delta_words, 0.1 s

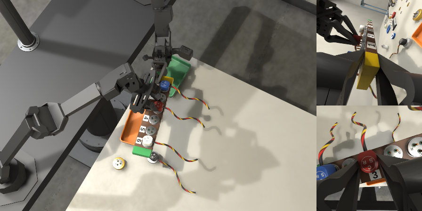R -116 1656 581, 36 91 -22, -32 -10 -94, 28. L -113 1704 683, -8 -7 -99, -1 100 -7, 18. Camera 2690, -6 94 33, 100 7 0

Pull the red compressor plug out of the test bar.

R away 1 tipaway 0 close 10 L right 1 up 9 away 4 tipaway 5 tipright 2 close 11
